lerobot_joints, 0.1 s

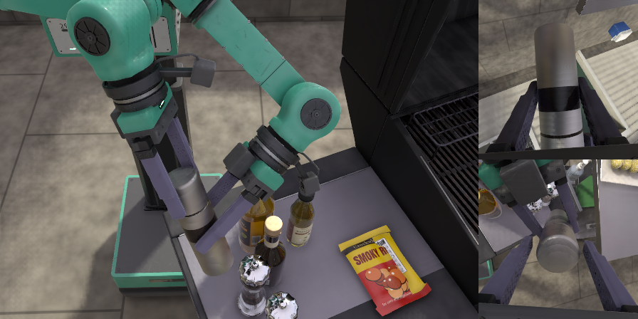R joints 124 -8 -100 63 113 -71 169, 529 167 402, 32 28 -90, 94 -18 28, 68. L joints 134 -19 139 110 101 87 18, 554 183 333, 47 -67 -57, 88 28 39, 49. Torso joints 859. Camera 865 229 906, -61 2 -80, 3 100 0
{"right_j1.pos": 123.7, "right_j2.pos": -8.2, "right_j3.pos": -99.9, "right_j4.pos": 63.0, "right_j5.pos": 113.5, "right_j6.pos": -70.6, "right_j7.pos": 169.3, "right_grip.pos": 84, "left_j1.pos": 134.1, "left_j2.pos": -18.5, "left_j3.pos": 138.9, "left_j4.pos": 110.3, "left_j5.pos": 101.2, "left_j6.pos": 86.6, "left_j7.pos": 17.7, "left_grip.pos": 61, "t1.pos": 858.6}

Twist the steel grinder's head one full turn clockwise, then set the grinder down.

{"right_j1.pos": 126.7, "right_j2.pos": -5.9, "right_j3.pos": -97.3, "right_j4.pos": 64.6, "right_j5.pos": 114.8, "right_j6.pos": -73.9, "right_j7.pos": 169.6, "right_grip.pos": 84, "left_j1.pos": 134.3, "left_j2.pos": -18.6, "left_j3.pos": 138.9, "left_j4.pos": 110.6, "left_j5.pos": 101.2, "left_j6.pos": 86.6, "left_j7.pos": 17.7, "left_grip.pos": 49, "t1.pos": 858.7}
